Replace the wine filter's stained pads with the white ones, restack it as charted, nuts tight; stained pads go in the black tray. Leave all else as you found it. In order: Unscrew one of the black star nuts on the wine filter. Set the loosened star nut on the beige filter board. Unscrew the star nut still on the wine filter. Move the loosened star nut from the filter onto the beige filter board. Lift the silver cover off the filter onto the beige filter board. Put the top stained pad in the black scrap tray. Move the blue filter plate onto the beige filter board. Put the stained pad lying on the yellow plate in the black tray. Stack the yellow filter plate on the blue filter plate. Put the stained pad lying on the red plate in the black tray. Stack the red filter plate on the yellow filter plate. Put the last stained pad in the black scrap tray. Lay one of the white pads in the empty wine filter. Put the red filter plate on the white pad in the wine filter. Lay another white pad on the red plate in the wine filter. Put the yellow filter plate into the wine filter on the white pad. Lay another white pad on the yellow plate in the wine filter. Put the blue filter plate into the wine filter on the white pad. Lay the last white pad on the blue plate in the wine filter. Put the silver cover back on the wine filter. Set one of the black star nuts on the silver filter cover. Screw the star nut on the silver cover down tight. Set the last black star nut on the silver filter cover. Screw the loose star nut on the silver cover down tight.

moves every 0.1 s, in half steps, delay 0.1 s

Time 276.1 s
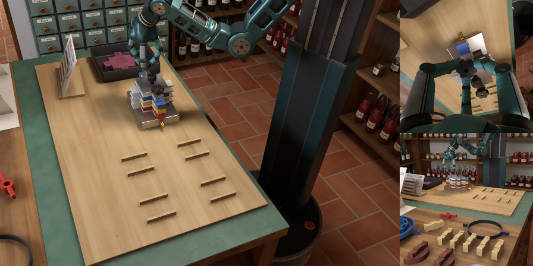C541 R465672537500600501586500450029t500477651i520511651m480511651e541640526

hold
hold
hold
hold
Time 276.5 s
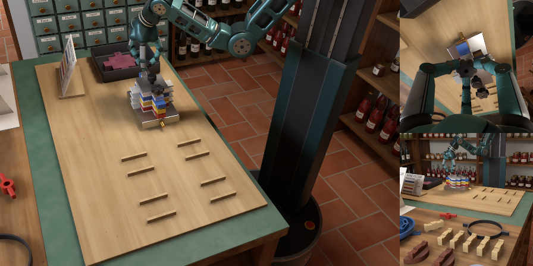C541 R465672537500600501586501450029t500477651i520511651m480511651e541641526

hold
R499504499
R496504496
R499504496
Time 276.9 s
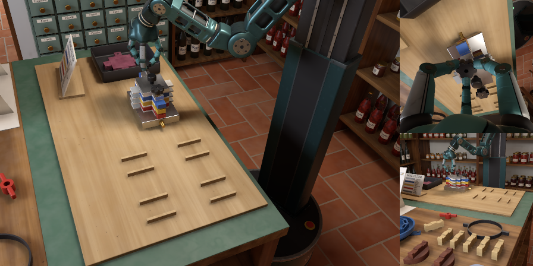C541 R465672537500600501586501450029t500477651i520511651m480511651e541640526

R501504496
R506504497
R507504499
R506504503
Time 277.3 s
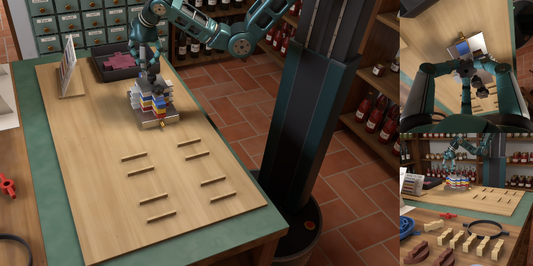C541 R465672537500600501586501450029t500477651i520511651m480511651e541641526

R503504506
R500504506
R496504504
R493504501
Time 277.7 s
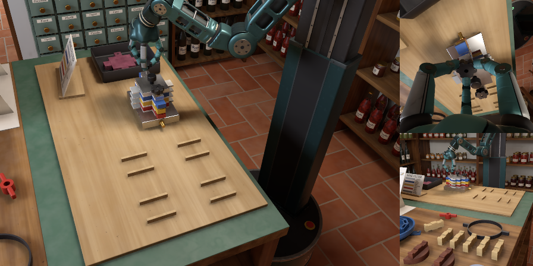C541 R466672538500600501586500450029t500477651i520511651m480511651e542641526

R493500498
R496498496
R496498493
R497500497
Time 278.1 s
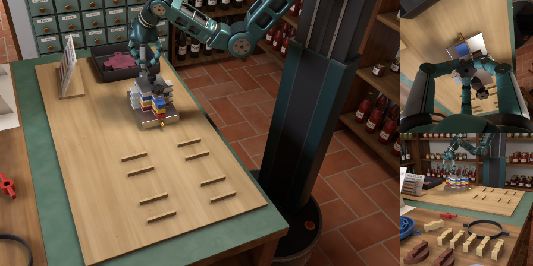C541 R465673537500600501586500450029t500477651i520511651m481511651e541640526

R500500497
R501500499
hold
hold
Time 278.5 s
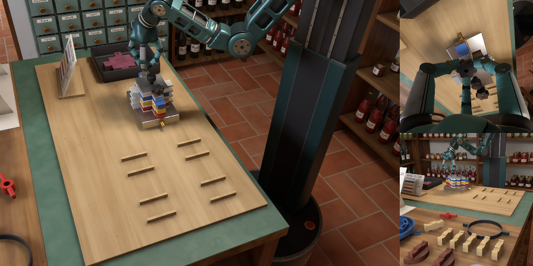C541 R465673537500600501586500450029t500477651i520511651m481511651e541641526

hold
hold
hold
hold
R500506500
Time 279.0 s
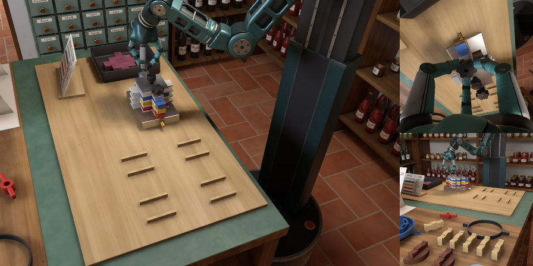C541 R465673537500600501586500450029t500477651i520511651m481511651e541641526

R500512500
R501514499
R501514499500508500500
R500510500500546500500
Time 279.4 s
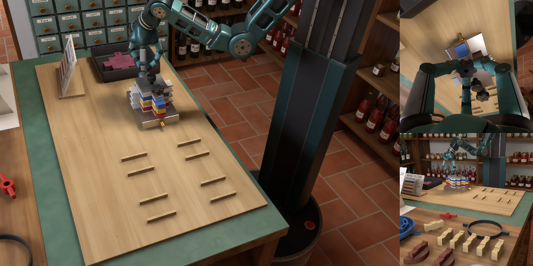C541 R465675537500600501586500450029t500477651i520511651m481511651e542641526

R501504499499584499500
R501500499500604500500
R501502499501602499500t500508497i489494495m511494495
R501500499501564499500t500503499i496498499m504498499
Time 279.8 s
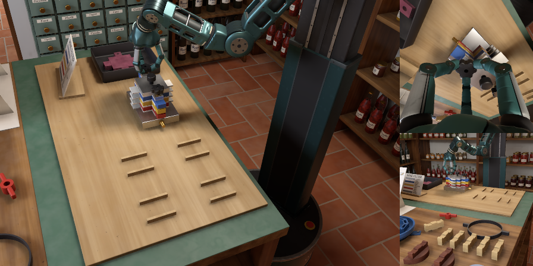C541 R465676538500600500550500413029t500477651i520511651m481511651e537638524

Rt500499500i501500500m499500500
R501500499500504500500t500499500i501501500
Rt500498500i501501500m499501500
R500502500t500498500i502501500m498501500
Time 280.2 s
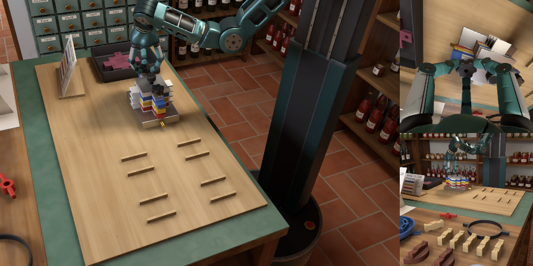C541 R465676538500600500523500403032t500476652i521512651m479512651e533635523

Rt500496500i504502500m496502500
R500500500
Rt500497500m497502500
Ri502501501m498501501
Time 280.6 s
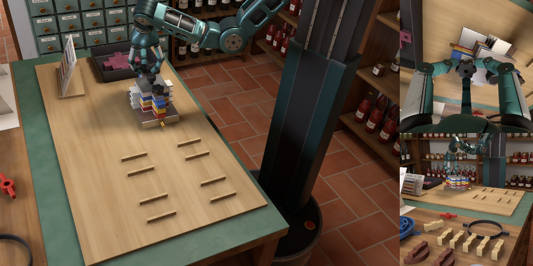C541 R465676537500600500523500403039t500472652i524514651m476514651e533635523

R501498501t500498501i502501501m498501501
R506494509
R507492519
R500494525
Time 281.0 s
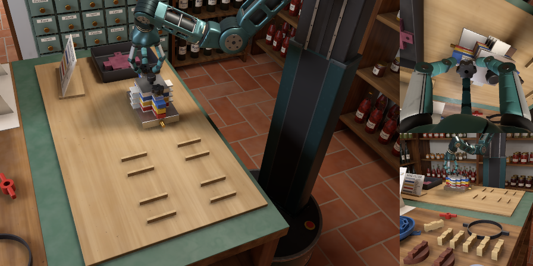C541 R466675539500600500524500403045t500469653i526515652m474515652e534636523

R488496525
R479498498
R474500467
R477500456
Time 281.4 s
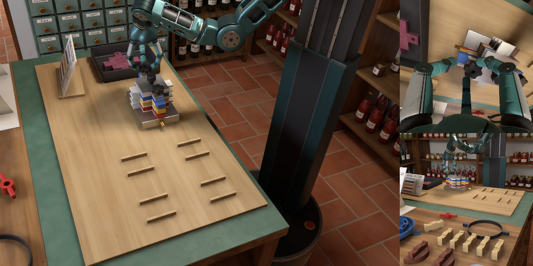C541 R463675541500600500523500403047t500469653i528516653m473516653e532634525

R484500460
R513500476
R544500494i496497499
R551502504
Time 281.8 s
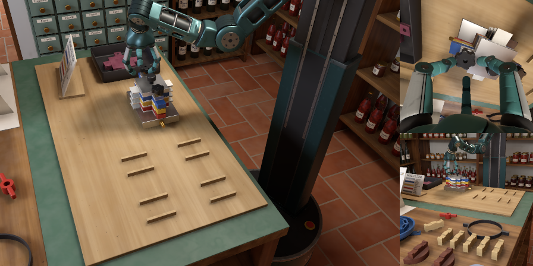C541 R463675534500600501524501403047t500468653i528516653m473516653e530633521

R542502506i499500500
R514500520t500505498i501500500
R484500538t500505498
R472502541t500502499
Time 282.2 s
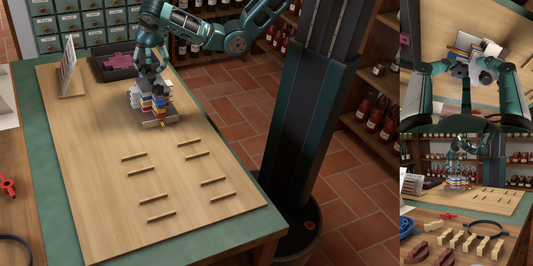C541 R469675537500600500524500403046t500469652i527515652m473516653e536637522

R474502531t500499500
R475500500
R474498467500500500500m503498499
R478498454
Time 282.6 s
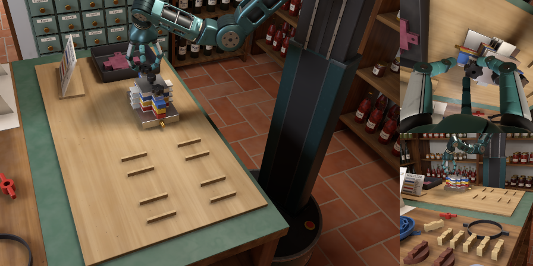C541 R463675541501600500524500403048t500469652i530517653m473516653e532634525

R485500459i496498499m500500499
R513500476i495497499m499500500
R543500495i495497499
R551502504i498499500
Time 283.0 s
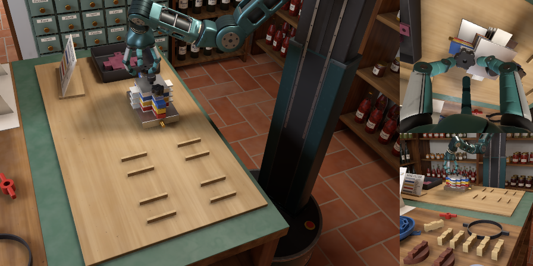C541 R463675534500600501524501403047t500467652i527516652m473516652e531633521

R544502508t500504500i501500500
R515500521t500506499
R484500538t500505499
R471502539t500502500
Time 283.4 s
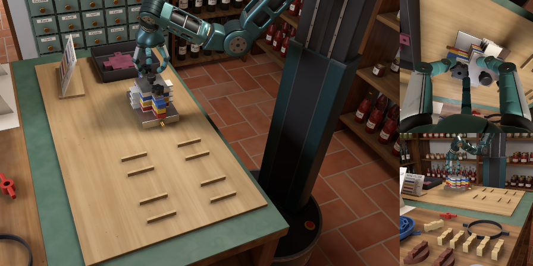C541 R469675538500600500524500403047t500469652i527516652m472516652e536638523

R473502532t500499500m502499500
R475500500m504498499
R475498466
R478498454m502499500
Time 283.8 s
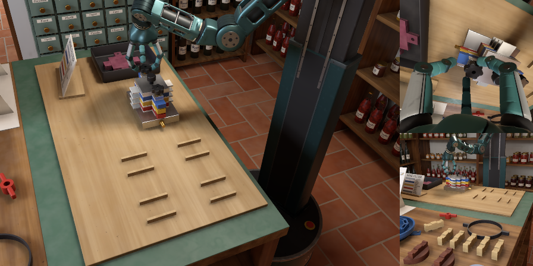C541 R463675541501600500524500403048t500469652i530517653m472516652e532634525

R485500459i496498499
R513500476i495497499m499500500
R543502495i495497499
R549502505i498499500
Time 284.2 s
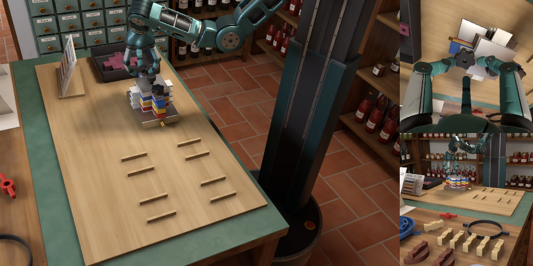C541 R463675534500600501524501403047t500467653i527516652m473515652e531633521

R544502508i501500500
R515500521t500506499
R485500537t500505499
R471500539t500502500
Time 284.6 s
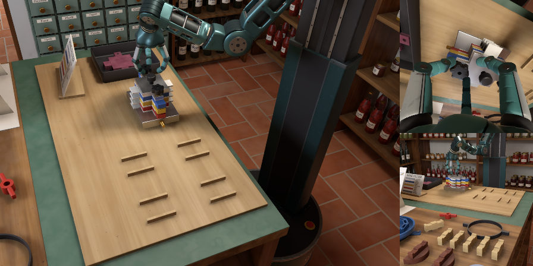C541 R469675538500600500524500403047t500469652i527516652m472516652e536638523

R473502532m502499500
R473502501t500499500m503498500
R475500466m504498500
R480496453t500499500m502499500
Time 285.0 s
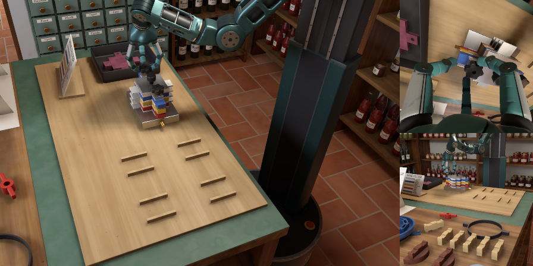C541 R463675541501600500524500403048t500469652i530517653m472516653e532634525

R485498459i495497499
R513500476m499500500
R543502495i495497499
R551502507i498499500
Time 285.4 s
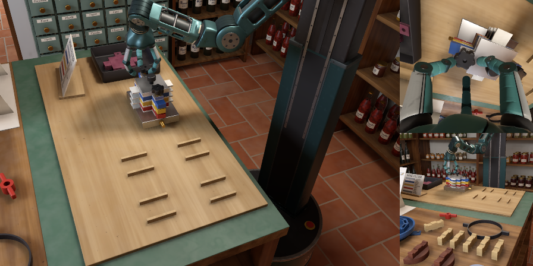C541 R463675534500600501524501403047t500467653i527516652m473515653e531633521

R544502508i501500500
R515500521t500505499
R485500537t500505499
R471500539t500502500
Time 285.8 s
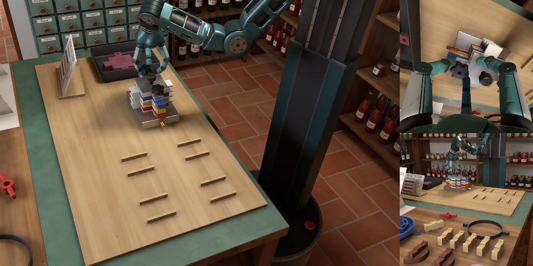C541 R469675538500600500524500403047t500468652i527516652m472516653e536638523

R473502532
R475502500t500499500m503498499
R475500466m504498499
R478498454m502499499
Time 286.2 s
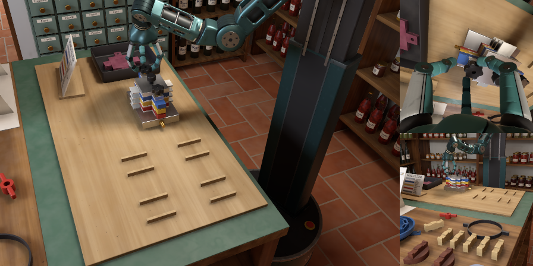C541 R463676541501600500524500403048t500469652i530517653m472516653e532634525

R485498459i496498499
R513500476i495497499
R543502495i495497499m499500500
R551502507i498499500
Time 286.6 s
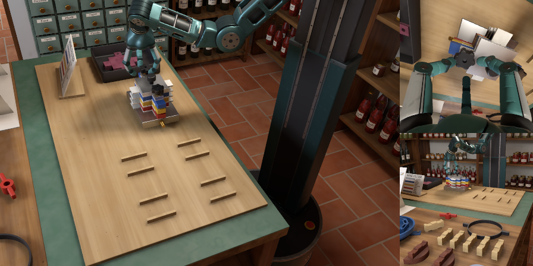C541 R463675534500600501524501403047t500467653i527516652m474515652e531633521

R544502508i501500500
R515500521t500505499
R485500537t500505499
R471500539t500502499
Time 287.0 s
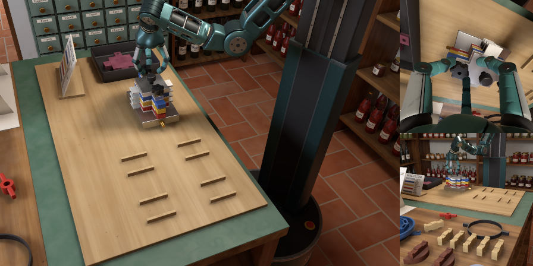C541 R469675538500600500524500403047t500468652i527516652m472516652e536638522

R473502532t500500501m502499500
R473502501t500499500
R475500466m503498499
R480496453m502499500
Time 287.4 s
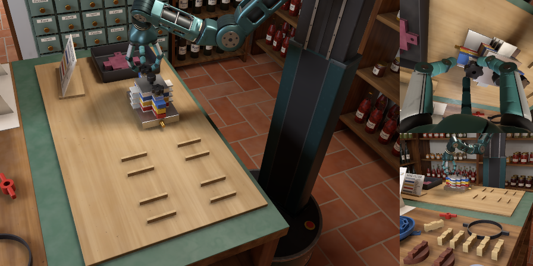C541 R463676541501600500524500403049t500469652i530517653m472516653e532634525

R487498460i495497499
R512500480i495497499m500500501
R537502501i495497499
R534502506i498499500
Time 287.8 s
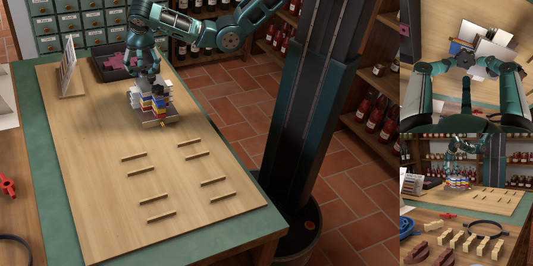C541 R463675534500600501524501403046t500468652i527516652m473515653e531633521

R521502505t500502500i501500500m500500499
R510500499
Rt500503500
hold
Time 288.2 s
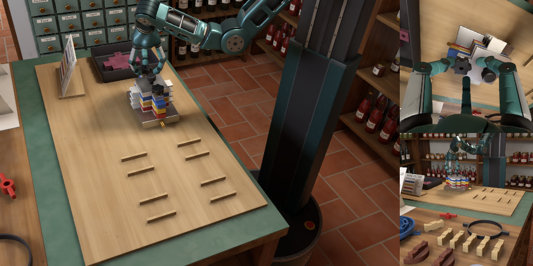C541 R467675535500600500524500403047t500466653i527516652m473515652e534636522

Rt500505499
hold
Rt500506498
R504502496
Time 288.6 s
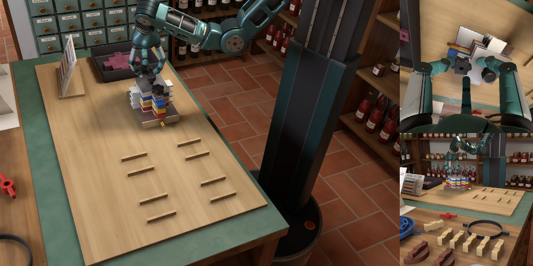C541 R467675535500600500524500403047t500467653i527516652m473515652e534636522

R517502495
R524500499
R508500520t500506498
R485500539
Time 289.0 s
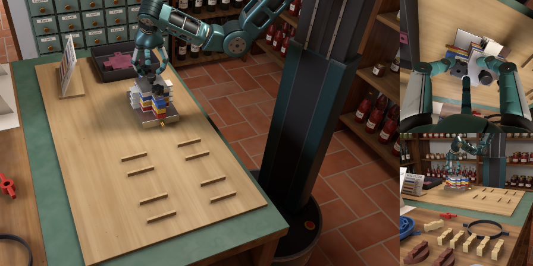C541 R469676536500600500524500403046t500469652i527516652m473515652e536637522

R475500541t500501500
R476500526t500497501m502499500
R475500494m504498499
R474500464
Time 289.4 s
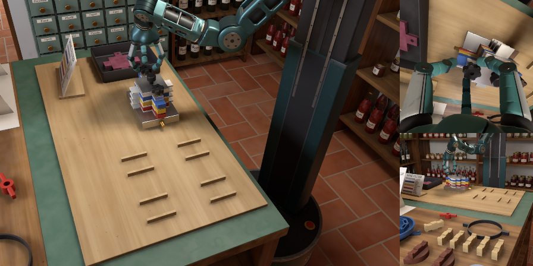C541 R465676542500600500524500403046t500470652i527516652m471517653e533635525

R478500454m501499500
R488500462i496498499
R516500479i495497499
R544500497
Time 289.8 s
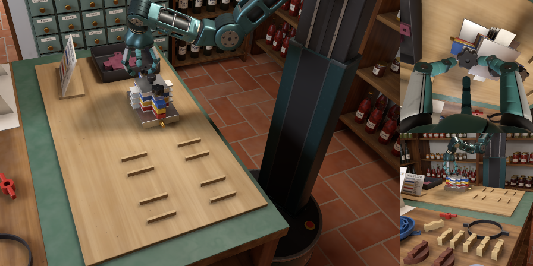C541 R462675534500600500524500403047t500469652i529517652m473516652e529632522

R551502504i499499500
R541502508
R511500523t500505499
R482500539t500505499
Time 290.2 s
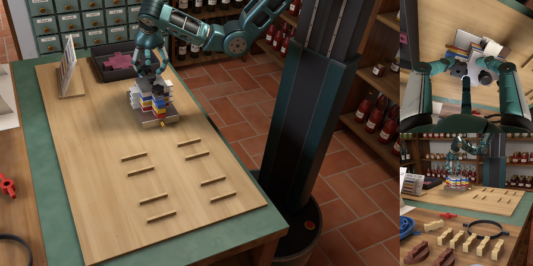C541 R470676536500600500524500403047t500467653i526515652m473516652e537638522

R472500541t500502500
R474502528t500500501
R473502495t500499500
R475500466t500499500m503498499
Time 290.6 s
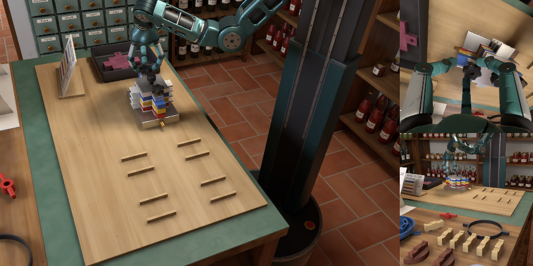C541 R464676542501600500524500403046t500469653i527515652m472516653e533635525

R478498454m501499500
R488498459
R516500476
R544502497i496497499
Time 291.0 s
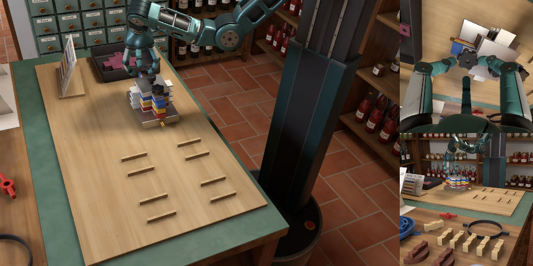C541 R462675534500600500524500403047t500469652i529517653m473515653e530632522

R549502505i499499500
R542502509
R514502523t500505499
R487502538t500506499
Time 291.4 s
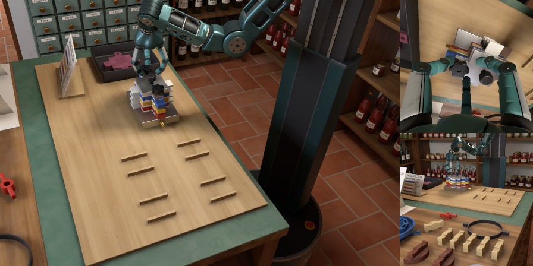C541 R469676536500600500524500403048t500466653i527515652m473515653e537638522

R472500541t500503500
R471500533t500500499
R470500501t500499500m505497498
R475500468m506497498
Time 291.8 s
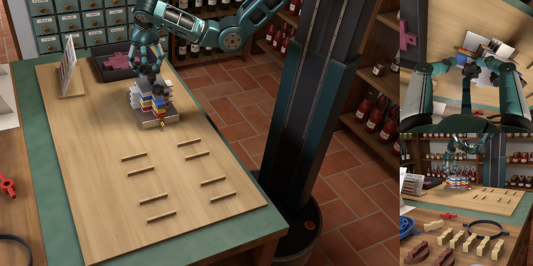C541 R464676542500600500524500403047t500470652i527516653m471517653e533635525

R478498454m502499499
R489498460m500500501
R515500472i494497498m499501500
R537502495i493496498
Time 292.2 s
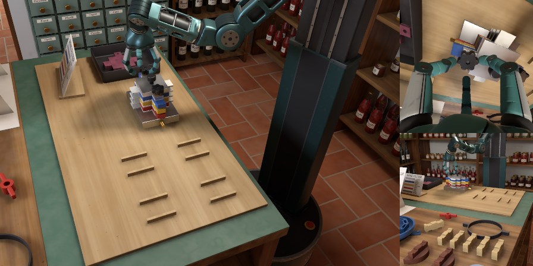C541 R462676535500600500524500403048t500468653i530517653m473515653e530632522

R528504515i498499499
R512502521
R500496514t500505499i501501501
Rt500501500
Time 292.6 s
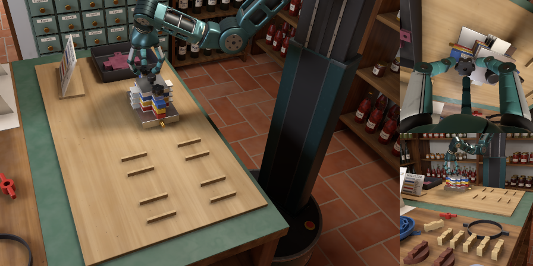C541 R466676537500600500524500403045t500468653i526515652m473516652e534635522

hold
Rt500499500
hold
hold
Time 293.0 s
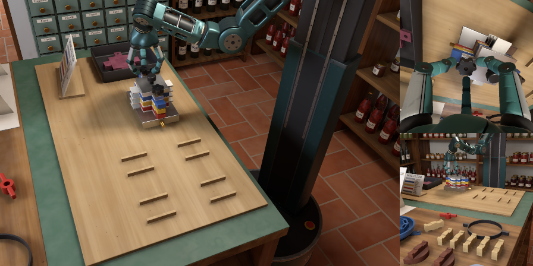C541 R465676537500600500524500403046t500469653i527516653m473516652e533635523

R503498500
hold
R500500500
hold
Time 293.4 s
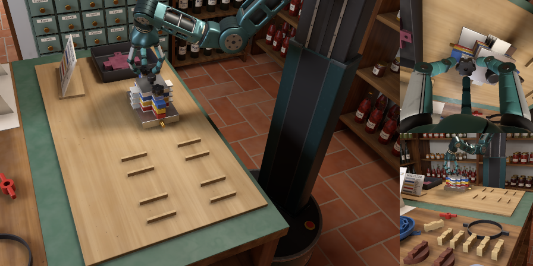C541 R465676537500600500524500403046t500469652i527516653m473516652e533635523

hold
R501498501500496500500i499499500
R501488499500476500500t500502500m501499500
R501480499500452500500t500504499i494497498m504498499
